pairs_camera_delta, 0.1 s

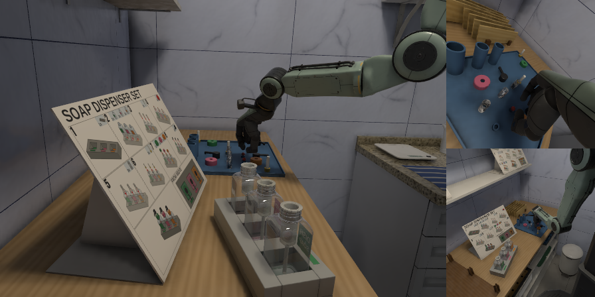R 77 11 1035, -3 96 27, -34 -27 90, 12, tips 22 35 129, 24 78 131, 8 52 89, -13 49 79. Base. Camera 341, 4 -96 -28

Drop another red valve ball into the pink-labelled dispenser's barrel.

position x=-1 y=+9 z=+4 rotation rx=+0.5 ry=+0.2 rz=+0.3 thumb thumb_x=+0 thumb_y=+0 thumb_z=+0 middle middle_x=+0 middle_y=+0 middle_z=+0 ring ring_x=+0 ring_y=+0 ring_z=+0 | base forward=+0 left=+0 turn_left=+0.0
